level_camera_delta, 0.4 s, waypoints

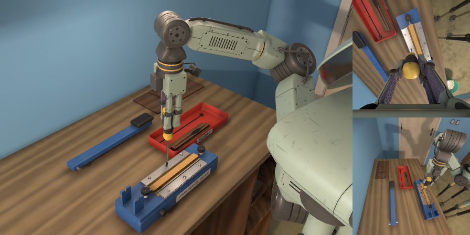R 0 550 785, -1 100 0, 46 1 -89, 31. Base. Camera 793, 2 57 82, 100 -4 0

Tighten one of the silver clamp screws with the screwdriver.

R499507500499560500491 B500500500
